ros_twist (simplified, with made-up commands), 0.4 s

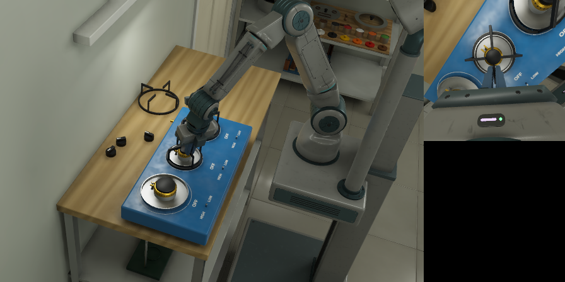R 446 240 130, 15 -15 -98, -71 -70 0, 5. Base. Camera 143 1412 1246, 15 -74 -66, -95 -29 11

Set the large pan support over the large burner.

twist: {linear: {x: 0.001, y: -0.001, z: 0.012}, angular: {x: 0.00, y: 0.00, z: 0.00}}
gripper: {position: 0.018}
cmd_vel: {linear: {x: 0.000, y: 0.000}, angular: {z: 0.000}}
